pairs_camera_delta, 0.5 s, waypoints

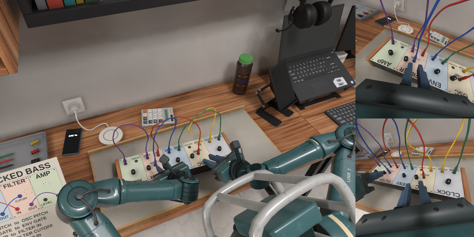R 113 148 950, -60 -11 79, 73 -49 48, 20. L -57 177 945, -42 -12 90, 86 -36 35, 13. Base. Camera 919, 0 -70 -71

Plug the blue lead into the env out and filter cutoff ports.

R: position x=-1 y=+0 z=-1 rotation rx=+0.0 ry=+0.1 rz=+0.0 | L: position x=+26 y=-2 z=-62 rotation rx=-0.3 ry=+0.0 rz=+0.0 grip=+6 | base forward=+0 left=+0 turn_left=+0.0
